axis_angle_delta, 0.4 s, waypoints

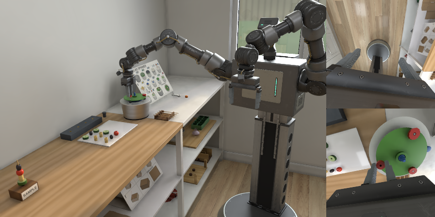R 359 -780 172, 0 0 -100, -96 -27 0, 24. L 453 55 300, 0 0 -100, 0 -100 0, 110. Base. Camera 1612 593 743, -71 -62 -34, -64 76 -4

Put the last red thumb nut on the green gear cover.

right position: 0.0 0.1 -0.3; gripper: 0.0
left position: 0.0 0.1 0.0
base: 0.0 0.0 0.0
